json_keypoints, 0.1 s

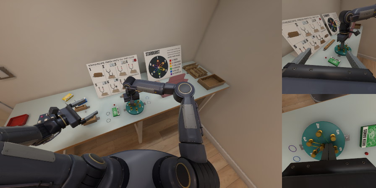R 495 66 45, 0 -1 -100, -24 97 0, 0. L 367 300 204, 77 -59 -24, -63 -77 -12, 110. Base. Camera 51 0 672, 66 0 -75, -1 -100 0
{"right": {"points": [495.8, 66.9, 165.2, 497.6, 56.5, 45.3, 492.8, 75.9, 45.2]}, "left": {"points": [274.7, 371.1, 231.9, 326.6, 250.2, 195.6, 408.1, 350.3, 211.5]}, "base": [0.0, 0.0, 0.000]}

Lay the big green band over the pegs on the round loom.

{"right": {"points": [487.2, 63.3, 165.7, 493.6, 54.2, 45.7, 480.9, 72.9, 45.7]}, "left": {"points": [274.7, 371.3, 231.8, 326.7, 250.4, 195.5, 408.1, 350.5, 211.6]}}
